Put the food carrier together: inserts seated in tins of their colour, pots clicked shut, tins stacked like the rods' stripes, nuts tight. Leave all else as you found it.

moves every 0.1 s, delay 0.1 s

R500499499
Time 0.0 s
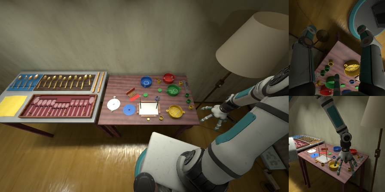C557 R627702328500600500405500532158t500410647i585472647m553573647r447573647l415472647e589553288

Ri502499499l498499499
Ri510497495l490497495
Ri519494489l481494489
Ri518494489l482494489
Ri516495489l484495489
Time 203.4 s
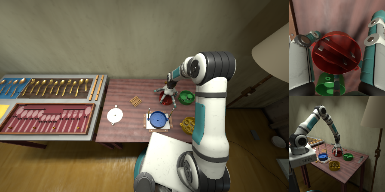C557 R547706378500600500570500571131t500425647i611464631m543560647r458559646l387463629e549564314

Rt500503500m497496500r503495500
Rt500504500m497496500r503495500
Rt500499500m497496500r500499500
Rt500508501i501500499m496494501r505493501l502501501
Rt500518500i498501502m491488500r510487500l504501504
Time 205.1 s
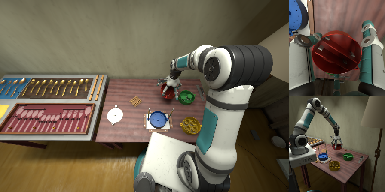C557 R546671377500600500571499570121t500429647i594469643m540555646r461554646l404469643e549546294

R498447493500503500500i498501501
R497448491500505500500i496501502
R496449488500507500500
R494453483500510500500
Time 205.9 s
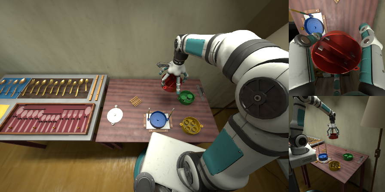C557 R539635361500600500591500541121t500429647i590471645m540555646r461554646l404469643e549534264

R480499452500529500500
R480499452500529500500
R480500452499529500500
R481504454499528501500
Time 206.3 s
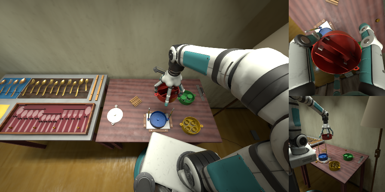C557 R530635340501600501600499498121t500429647i590471645m540555646r461554646l404469643e551532246

R486519465499521501500
R492535477499513500500
R496538490500507500500
R499532498500502501500
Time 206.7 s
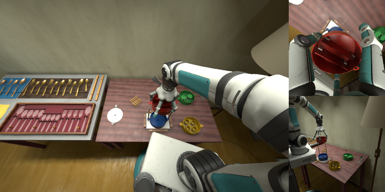C557 R524646326501600500595499470121t500429647i590471645m540555646r461554646l404469643e552532244

R501522499
R502513499
R501505499
hold
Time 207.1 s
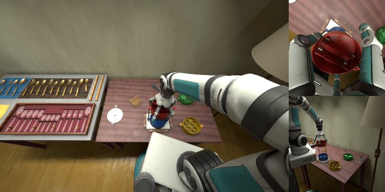C557 R524655326500600500595500469121t500429647i590471645m540555646r461554646l404469643e551532248

hold
hold
hold
R501501499
R502504499
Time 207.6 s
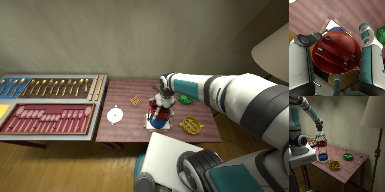C557 R524655326500600500595500469121t500429647i590471645m540555646r461554646l404469643e551532248

R502507499
R501507500
R501507500
R501505499
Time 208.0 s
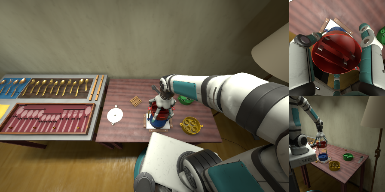C557 R524659326500600500595500469121t500429647i590471645m540555646r461554646l404469643e550532251

R501502499
hold
hold
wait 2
R500503499500500499500
